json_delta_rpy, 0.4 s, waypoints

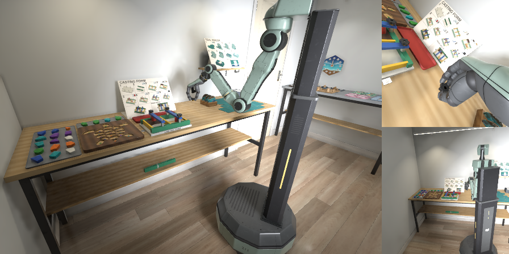R 605 -74 138, 3 -1 -100, 100 -1 3, 23, tips 20 34 148, 32 75 150, 8 78 150, -13 51 67. Base. Camera -40 1166 488, 43 -81 -39, -88 -47 1

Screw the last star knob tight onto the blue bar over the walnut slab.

{"arm": {"position": {"x": 1.1, "y": 102.4, "z": -1.4}, "rotation": {"roll": 0.5, "pitch": 0.3, "yaw": 14.3}, "grip": 0.07, "thumb": {"thumb_x": 3.2, "thumb_y": 29.3, "thumb_z": -10.7}, "index": {"index_x": -3.0, "index_y": -15.4, "index_z": -5.4}, "middle": {"middle_x": -0.4, "middle_y": -14.8, "middle_z": -6.0}, "ring": {"ring_x": 0.0, "ring_y": 0.0, "ring_z": -0.1}}}
